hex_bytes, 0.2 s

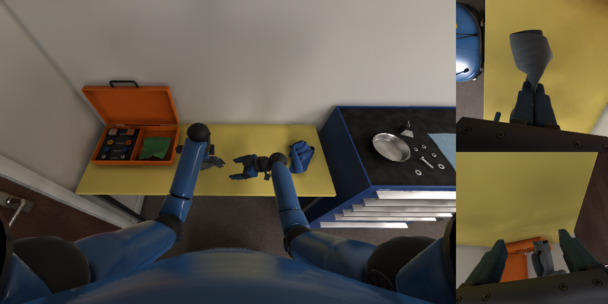R 32 808 420, -77 62 17, -22 0 -98, 80. L -101 731 430, 0 99 13, 0 -13 99, 7. Base. Head 0 57. Camera 887, 0 84 54, 100 0 0

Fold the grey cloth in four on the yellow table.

8008008008008008002667FF8077F48197F3803FFF800800800800800
